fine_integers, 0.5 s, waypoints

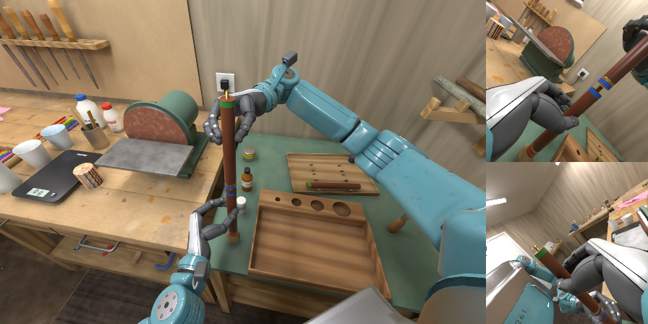R 400 -111 397, -89 44 -14, 45 89 1, 18, tips 15 29 124, 20 61 125, 5 63 125. L 395 -100 184, 34 -94 -9, -94 -34 0, 19, tips 15 -28 124, 22 -62 126, 4 -63 125. Base. Head -22 44. Camera 133 -31 600, 67 -27 -69, -38 -93 0
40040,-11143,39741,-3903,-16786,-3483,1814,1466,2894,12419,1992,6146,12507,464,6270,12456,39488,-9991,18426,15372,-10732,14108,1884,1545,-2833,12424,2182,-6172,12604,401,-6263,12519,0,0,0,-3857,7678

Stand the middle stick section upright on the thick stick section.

40007,-11131,39066,-3900,-16784,-3479,335,1695,4796,11834,1972,4854,12035,483,5775,12261,39538,-9985,18291,15384,-10778,14133,422,1475,-6727,10626,1946,-3356,11238,488,-4935,11890,0,19,-2,-3860,7682
